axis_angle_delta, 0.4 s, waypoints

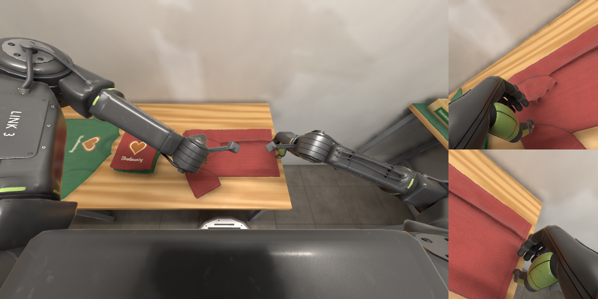R 401 -211 80, 0 2 -100, 100 0 0, 23, tips 15 28 124, 21 66 125, 4 66 125, -13 66 122, -28 69 109. L 363 74 115, 0 0 -100, -99 -17 0, 23, tips 15 -27 124, 21 -66 125, 4 -66 125, -13 -66 122, -28 -68 109. Base. Head 0 58. Camera 91 -1 597, 53 0 -85, 0 -100 0

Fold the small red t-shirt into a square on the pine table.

right position: -0.3 0.0 -0.2; gripper: 3.3; thumb: 0.0 -0.5 0.0; index: 0.0 0.5 0.0; middle: 0.0 0.6 0.0; ring: 0.0 0.5 0.0; little: 0.0 0.5 0.0
left position: -0.6 0.0 -0.2; rotation: 0.05 0.15 -0.99 0.5; gripper: 3.7; thumb: 0.0 0.8 0.0; index: 0.0 -0.8 0.0; middle: 0.0 -0.9 0.0; ring: 0.0 -0.8 0.0; little: 0.1 -0.8 0.0
base: 0.0 0.0 0.0
